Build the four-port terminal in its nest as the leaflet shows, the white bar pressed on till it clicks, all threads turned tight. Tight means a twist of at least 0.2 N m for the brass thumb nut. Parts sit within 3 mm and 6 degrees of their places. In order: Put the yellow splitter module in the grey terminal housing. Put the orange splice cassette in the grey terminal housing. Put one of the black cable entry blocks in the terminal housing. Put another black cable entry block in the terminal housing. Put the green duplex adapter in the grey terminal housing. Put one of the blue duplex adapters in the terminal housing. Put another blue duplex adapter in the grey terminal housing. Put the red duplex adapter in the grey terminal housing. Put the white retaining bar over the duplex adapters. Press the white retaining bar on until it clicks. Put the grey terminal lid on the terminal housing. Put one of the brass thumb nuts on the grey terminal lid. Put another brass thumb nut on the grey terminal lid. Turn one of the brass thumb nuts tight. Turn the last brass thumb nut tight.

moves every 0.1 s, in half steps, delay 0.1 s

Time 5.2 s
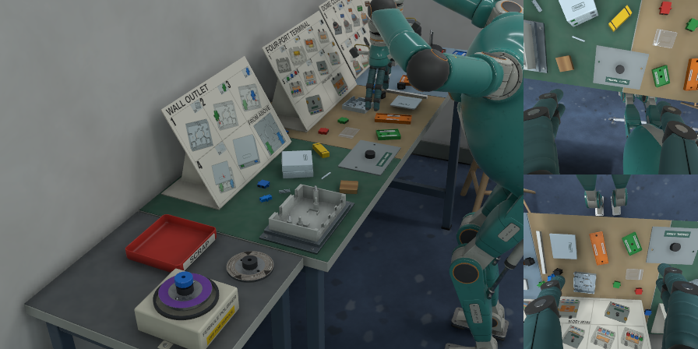C530 R588682737500600500462500408126t500425646i512574647m488574647e616636805 L570684675501600500538499592126t500575645i512426647m488426647e585639602

hold
B500501500
B500503500
B501506500
B501509499
B502512499
B502515499
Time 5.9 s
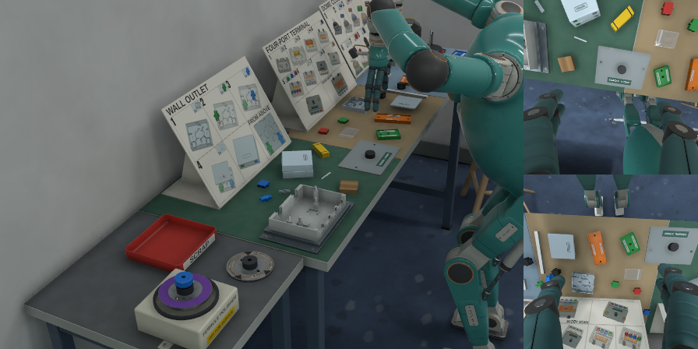C530 R587682736500600500461500408126t500425646i512574647m488574647e615636803 L569684673501600500539500592126t500575645i512426647m488426647e583639600

B502518499
B503520499
B503522499
B503525499
B504528499
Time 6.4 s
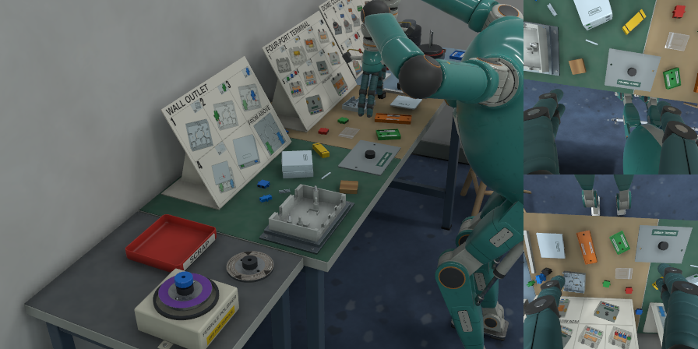C530 R581682726500600500461500408126t500425646i512574647m488574647e609636792 L563684663501600500539500592126t500575645i512426647m488426647e576639589

B504529499
B504531499
B504533498
B504534498
B505536498
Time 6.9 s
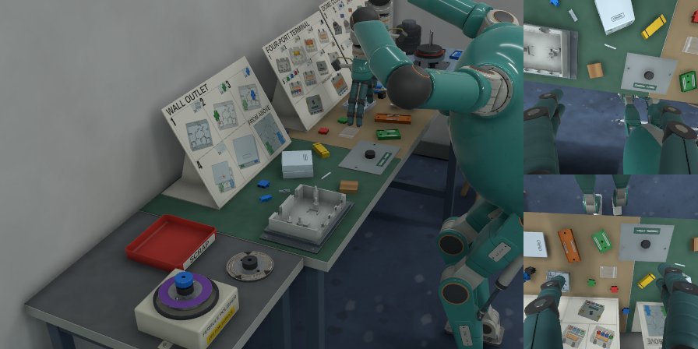C530 R573682713500600500461500408126t500425646i512574647m488574647e603636780 L555684650501600500539500592126t500575645i512426647m488426647e569639578

B505537498
B505538498
B505538498
B505539498
B505539498
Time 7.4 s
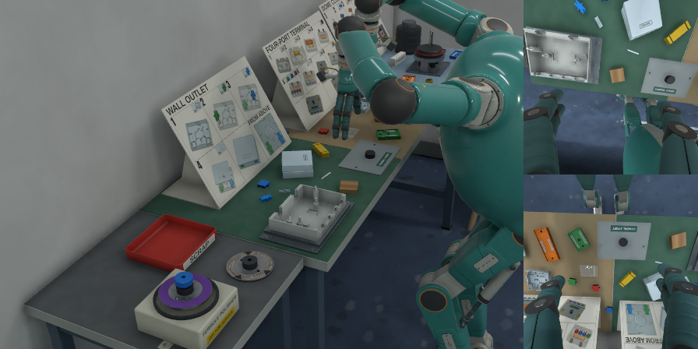C530 R562682694500600500460500408126t500425646i512574647m488574647e591636759 L543684631501600500540499592126t500575645i512426647m488426647e555639557

B505539498
B505539498
B505538499
B505537499
B505536498
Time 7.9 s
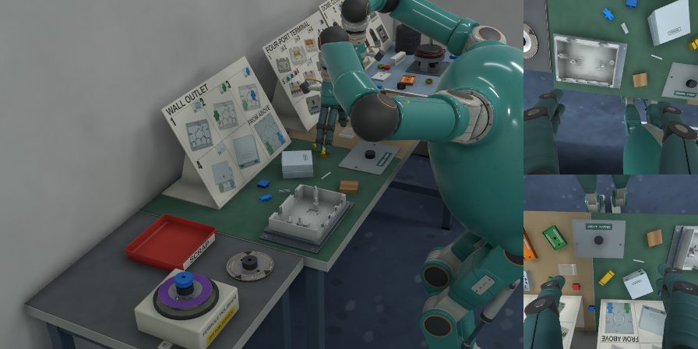C530 R552682678500600500459500409126t500425646i512574647m488574647e582636745 L533684615501600500541499591126t500575645i512426647m488426647e546639543

B505536498
B505534498
B504532498
B504531499
B504529499
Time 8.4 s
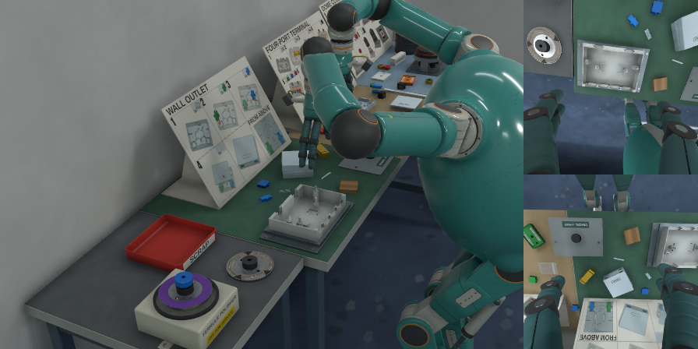C530 R542682662501600500459500409126t500425646i512574647m488574647e573636729 L522684599501600500541499591126t500575645i512426647m488426647e535639527

B503527499
B503524499
B503522499
B503519499
B502516499
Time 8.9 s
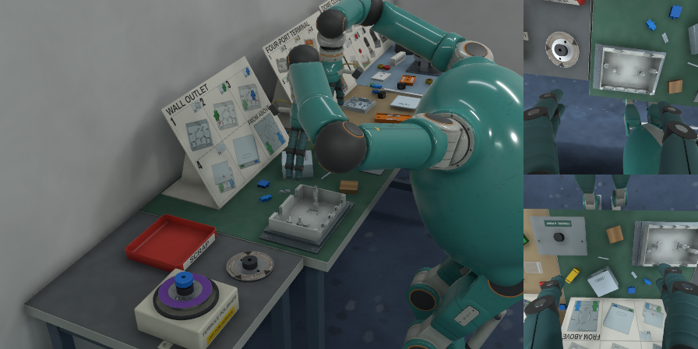C530 R535682650500600500458500409126t500425646i512574647m488574647e566636716 L515684587501600500542499591126t500575645i512426647m488426647e527639515

B502514499
B501511499
B501508500
B501505500
hold
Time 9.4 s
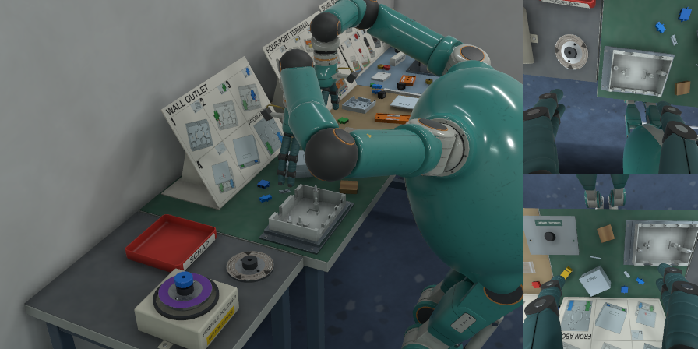C530 R531682644501600500458500409126t500425646i512574647m488574647e562636710 L511684582501600500542499591126t500575645i512426647m488426647e523639509

hold
hold
hold
hold
R500512518500508500500t500503500i500497500m500497500 L484500484t500497500i500503500m500503500
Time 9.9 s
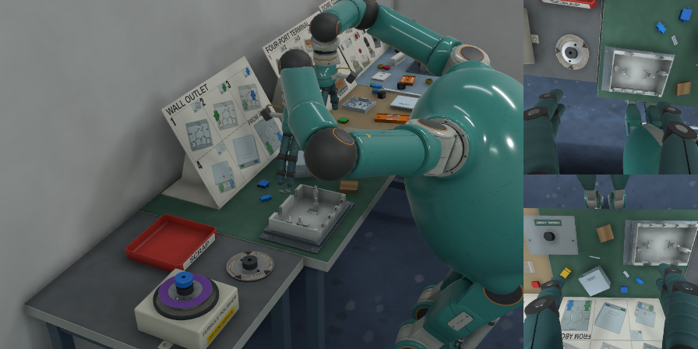C530 R531682644500600500458500409126t500425646i512574647m488574647e562636710 L511684582501600500542499591126t500575645i512426647m488426647e523639509

R501524540500516500500t500512500i500489500m500489500 L466500470t500488500i500512500m500512500
R499532559500524500500i500488500m500488500 L452500456t500488500i500512500m500512500
R499538571500530500500t500510499i500489499m500489499 L441498445t500489500i500511500m500511500
R501548585500534500500t500507499i500490499m500490499 L429498434t500493500i500511500m500511500
R500556597500540500500t500506500i500489500m500489500 L420498427t500494500i500511500m500511500
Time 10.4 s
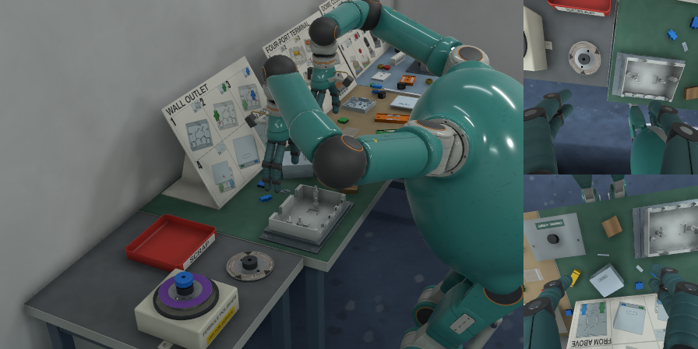C530 R531689655500600500443500418108t500437646i512561647m488561647e567641720 L500684572501600500542499591107t500563646i512438647m488438647e527641504

R501560605500544500500t500506500i500488500m500488500e561530565 L418498424t500495500i500511500m500511500
R501562607500544500500t500506500i500487500m500487500e566522558 L420498427t500494500i500511500m500511500
R501560603502542500500t500507500i500488500m500488500e561528551 L429498436t500493500i500511500m500511500
R502558593502538500500t500508500i500488500m500488500e554530542 L436498444t500492500i500511500m500511500
R501566570500534500500t500509500i500488500m500488500e538526527 L448500454t500491500i500511500m500511500
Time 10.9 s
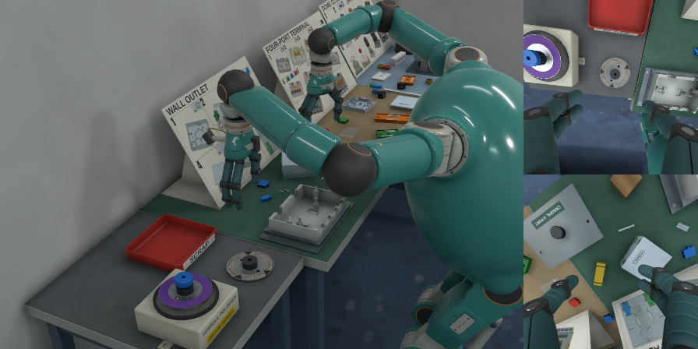C530 R531705683500600500415500447081t500446645i512544646m488544646e584649736 L479683553501600501542499591083t500554646i512454647m488454647e530642501

R500568546500528502500t500509500i500488500m500488500e522528517 L459500465t500491500i500512500m500512500
R501564524502516500500t500509500i500488500m500488500e509528511 L477500479t500491500i500512500m500512500
R501556510t500509500i500495500m500495500e501522504 Lt500492500i500510500m500510500
R500542502t500511500i500495500m500495500e498518502 Lt500490500i500506500m500506500
R500532500t500512500i500496500m500496500 Lt500489500i500504500m500504500
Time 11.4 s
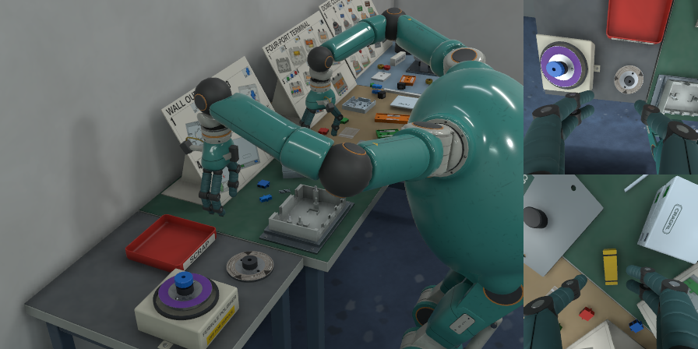C530 R531723695501600500406501465053t500459646i512529647m488529647e589656741 L470683544500600500542500591054t500541646i512470647m488470647e528643502

R500518500t500512500 Lt500488500
Rt500508498i500492498m500492498 Lt500491498i500508498m500508498
Rt500503500i500499500m500499500 Lt500496500i500501500m500501500
Rt500507498i500495499m500495499 Lt500498500i500499500m500499500
R500502500t500501501i500503501m500503501
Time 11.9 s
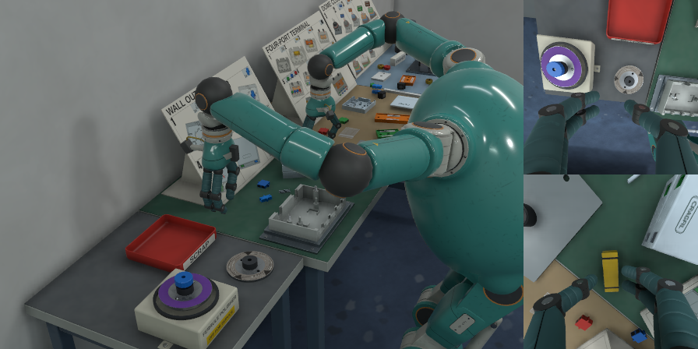C530 R531727695500600500406500465032t500473645i512522646m488522646e589658741 L470683545500600500542500591033t500527645i512477646m488477646e528643502

R500514500
R498524500
R498526500
R500522500
R500512500
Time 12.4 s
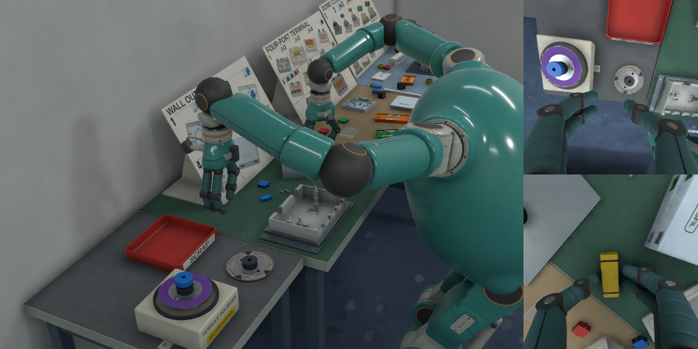C530 R531731695500600500406501465034t500474646i512525647m488525647e588661741 L470683545500600500542500591035t500527646i512474647m488474647e528643502

hold
hold
Rt500504500i500496500m500496500
Rt500505500i500495500m500495500
Rt500505500
Rt500505500i500495500m500495500
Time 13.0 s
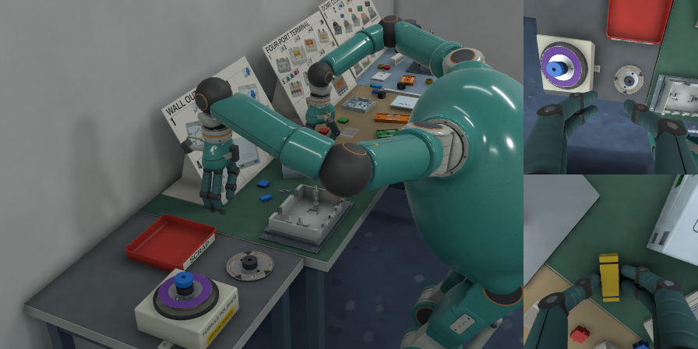C530 R531733695500600500406500465027t500478646i512522647m488522647e588661741 L470683545500600500542500591036t500527646i512474647m488474647e528643502

Rt500505500i500495500m500495500
Rt500505500i500495500m500495500
Rt500501500i500499500m500499500
Rt500505498i500497499m500497499
Rt500508497i500495498m500495498
Ri500494498m500494498
R500498502t500509497i500493498m500493498
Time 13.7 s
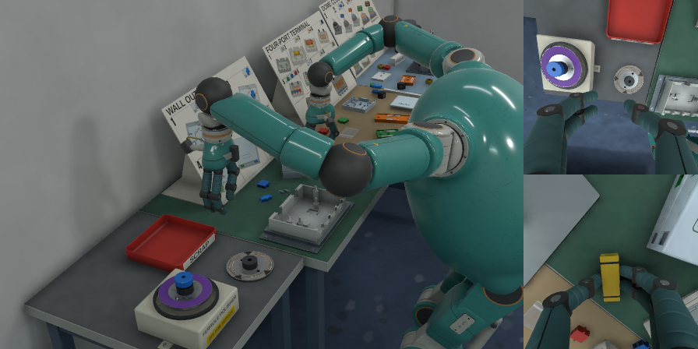C530 R531733695500600500406500465021t500481646i512519647m488519647e588661741 L470683545500600500542500591036t500527646i512474647m488474647e528643502

R500480500
R500456500
R500436498
R499426492500504500500
R493428465500514500500e482464484
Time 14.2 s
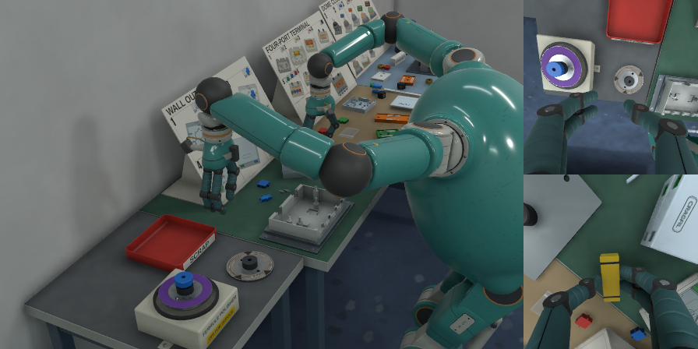C530 R531724695500600500406500465020t500481646i512518647m488518647e589658741 L470683545500600500542500591036t500527646i512474647m488474647e528643502

R489440433500524500500e460464471
R484466405500528500500e438478457
R482490387500530500500e422490443
R481498379498530500500e419494434
R481500379498530500500e422492425
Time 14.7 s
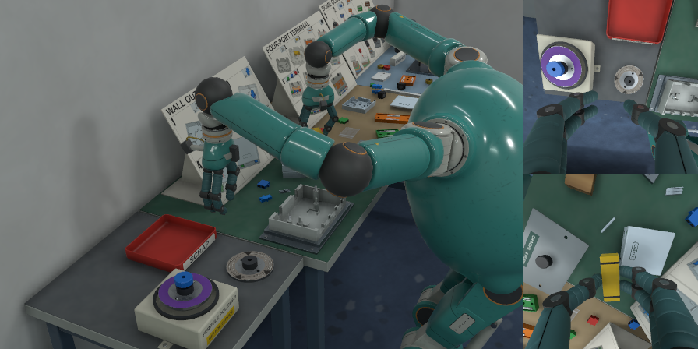C530 R528712675500600501401500486020t500481646i512518647m488518647e576651732 L470683545500600500542500591036t500527646i512474647m488474647e528643502

R483500381500530500500 L500500500
R483500381500530500500
R481500381498530500500
R481500381498530502500
R481500383500528502500e455492397
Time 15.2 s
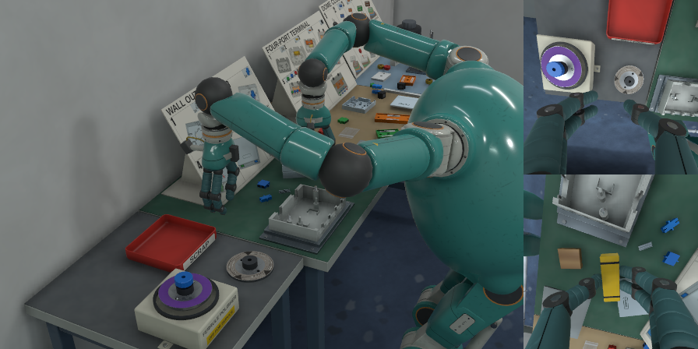C530 R523712642501600500401501514020t500481646i512518647m488518647e556649708 L470683545500600500542500591036t500527646i512474647m488474647e528643502

R482500387500528502500e465490398
R485500399498526502500
R486502409498522500500
R488512425498520500500
R490522441498516502500
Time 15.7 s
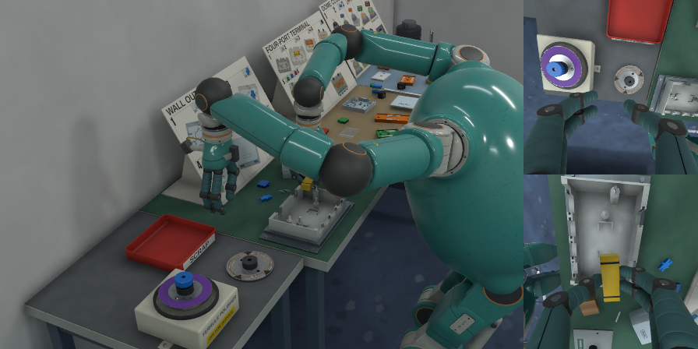C530 R518712613501600500408501538020t500481646i512518647m488518647e547649681 L470683545500600500542500591036t500527646i512474647m488474647e528643502

R493528463500512502500
R497532480
R499526492498502500500
R500516498
R500508500
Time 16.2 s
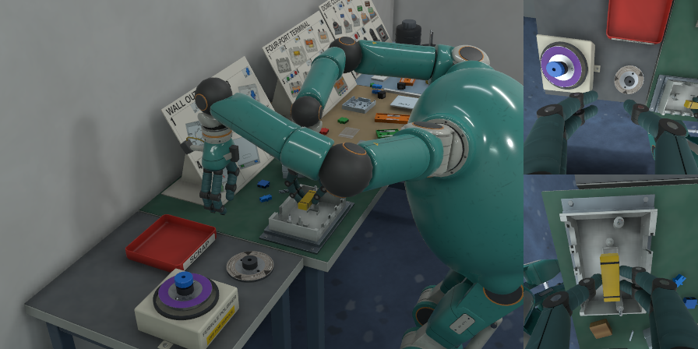C530 R517719603500600500412500547020t500481646i512518647m488518647e545653671 L470683545500600500542500591036t500527646i512474647m488474647e528643502

hold
hold
R500500500
R500504500
R500518502
R500534502e498510498
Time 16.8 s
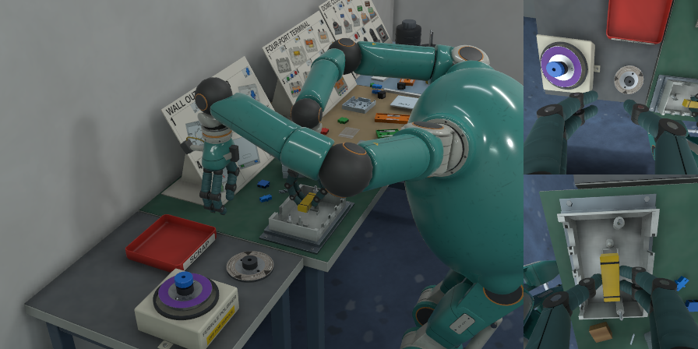C530 R516720603500600500412500547020t500481646i512518647m488518647e545654672 L470683545500600500542500591036t500527646i512474647m488474647e528643502

R500534502500502500500
R500524500
R500514500
hold
hold
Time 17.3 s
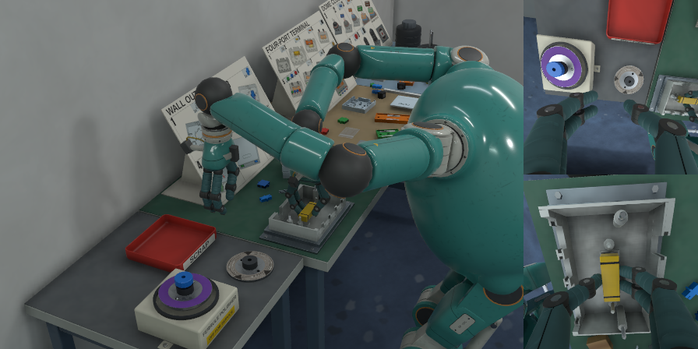C530 R517727604500600500412501548020t500481646i512518647m488518647e545657671 L470683545500600500542500591036t500527646i512474647m488474647e528643502

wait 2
R500502500
hold
R500504500
R500506500
R500506500
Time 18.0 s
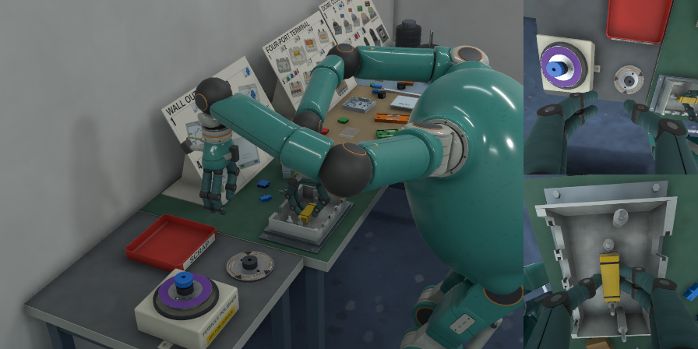C530 R516728604500600500412501548020t500481646i512518647m488518647e544657672 L470683545500600500542500591036t500527646i512474647m488474647e528643502

R500506500
R500508500
R500508500
R500506500
R500506500
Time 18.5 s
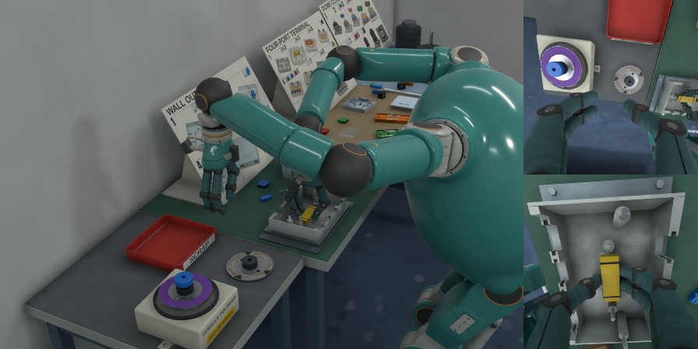C530 R516730604500600500412501548020t500481646i512518647m488518647e544659671 L470683545500600500542500591036t500527646i512474647m488474647e528643502

hold
R500500500
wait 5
Rt500507498i500494498m500494498
Rt500503499i500498499m500498499
Rt500499500i500501500m500501500
Rt500498500i500502500m500502500
Rt500497500i500503500m500503500
Rt500496500i500504500m500504500
Rt500492500i500506500m500506500
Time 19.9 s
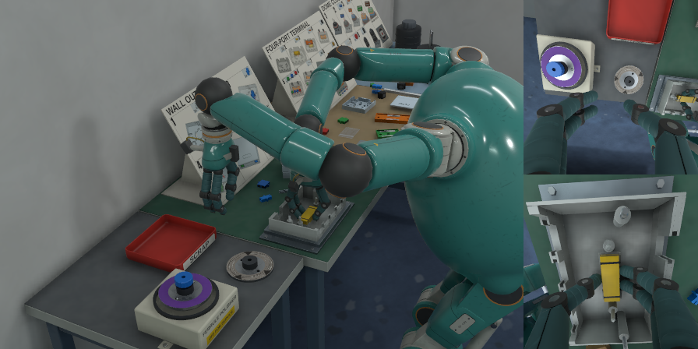C530 R517730604500600500412501548025t500479646i512521647m488521647e544659671 L470683545500600500542500591036t500527646i512474647m488474647e528643502

Rt500492500
Rt500493500
Rt500498500
R500498500t500501500
R500482500
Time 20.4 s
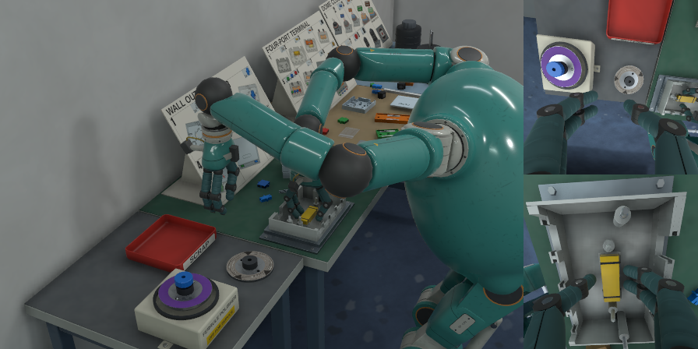C530 R517730604500600500412501548038t500471646i512526647m488526647e544659671 L470683545500600500542500591036t500527646i512474647m488474647e528643502

R500460500
R502440504500496502500t500501500
R505428507500494500500
R518434534502484500500
R537452568502472500500e516466575
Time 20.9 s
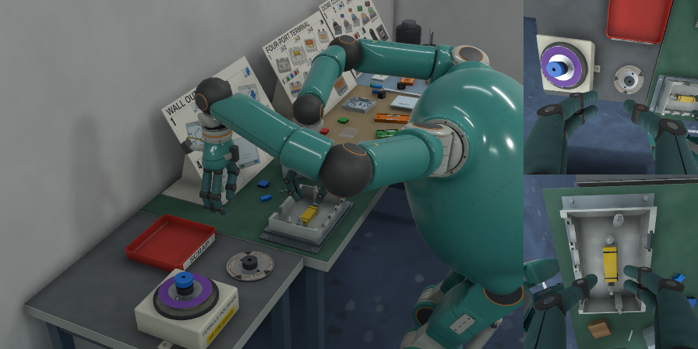C530 R518716605500600500410500545036t500473646i512526647m488526647e545652673 L470683545500600500542500591036t500527646i512474647m488474647e528643502

R548472593500464500500e523476602
R556490604500462498500e530490611
R558500608500462498500
R560500607500462498500
R560500607502462498500
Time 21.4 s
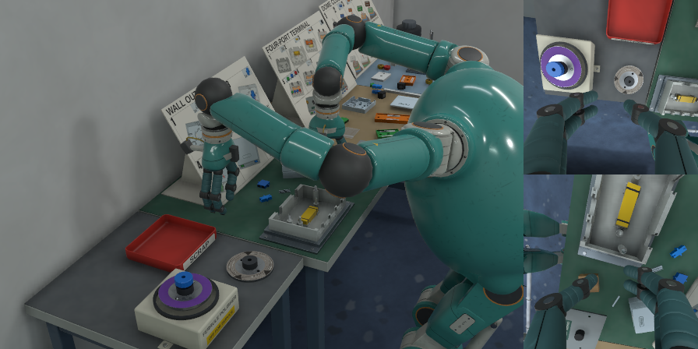C530 R532711632499600499401499512036t500473646i512526647m488526647e553647700 L470683545500600500542500591036t500527646i512474647m488474647e528643502

R558502608502462498500
R558502608502462498500
R560502607502462498500e589502594
R560500609500462498500e606500591
R558500608500462498500e615504582
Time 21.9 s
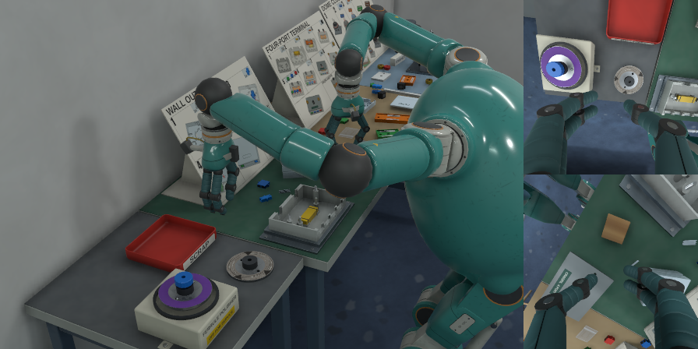C530 R548711661499600500403499476036t500473646i512526647m488526647e572649728 L470683545500600500542500591036t500527646i512474647m488474647e528643502

R558500608502462498500e626502573
R558500608502462498500e634500558
R558500608502462500500e644494542
R558502608502462500500
R556500608502462500500
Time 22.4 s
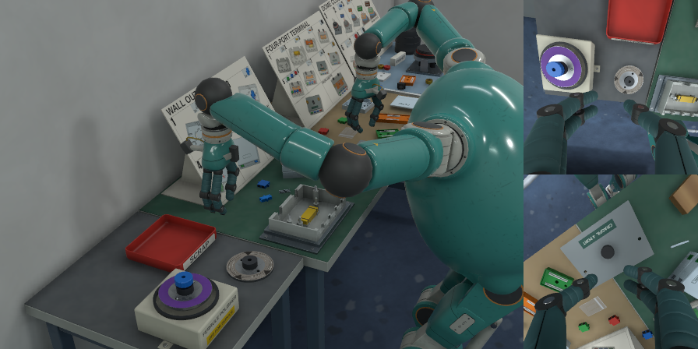C530 R564711691499600500418499443036t500473646i512526647m488526647e609649747 L470683545500600500542500591036t500527646i512474647m488474647e528643502

R558500608500462498500
R558498608500460498500
R558500608502460500500
R558500608502462500500
R558500606502462500500e585486459
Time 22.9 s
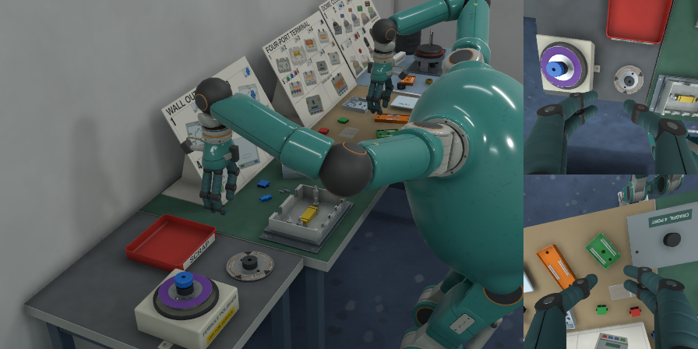C530 R580711721500600499443499418036t500473646i512526647m488526647e649644743 L470683545500600500542500591036t500527646i512474647m488474647e528643502

R553506600502462500500
R548512593502466500500
R539530570502472500500
R526550543502478500500
R511556521502486500500
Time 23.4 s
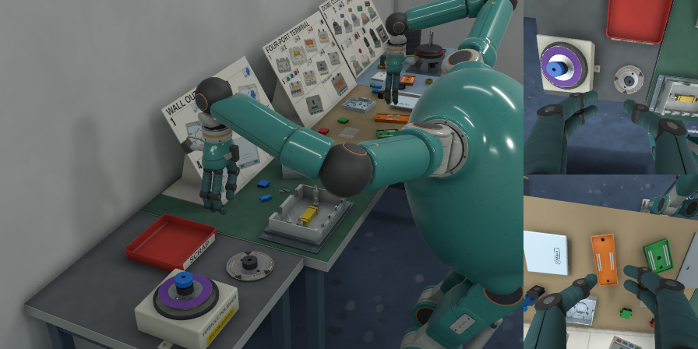C530 R593716744499600499470499405036t500473646i512526647m488526647e665640734 L470683545500600500542500591036t500527646i512474647m488474647e528643502

R503552506
R500542500
R500530498500500500500
R500516500
hold
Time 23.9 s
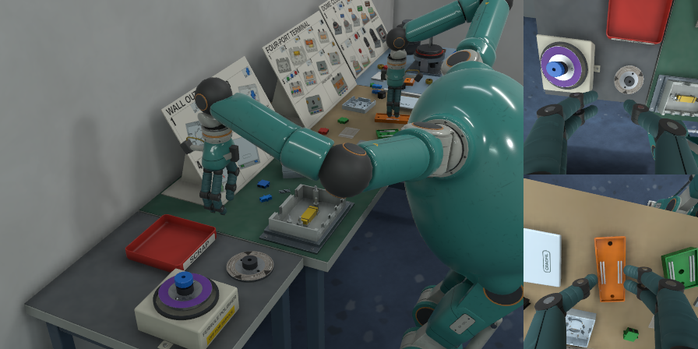C530 R594728746500600499474499403036t500473646i512526647m488526647e662641736 L470683545500600500542500591036t500527646i512474647m488474647e528643502

R500500500
hold
Rt500498500i500502500m500502500
R500502500t500490500i500510500m500510500
R500504498
hold
R498504500
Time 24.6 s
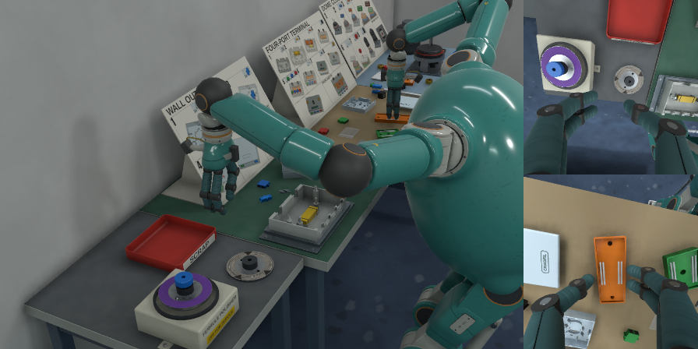C530 R594728746500600499474499403049t500466646i512532647m488532647e662641736 L470683545500600500542500591036t500527646i512474647m488474647e528643502

R498504500
R500504498
R500506498
R500510500
R500512500
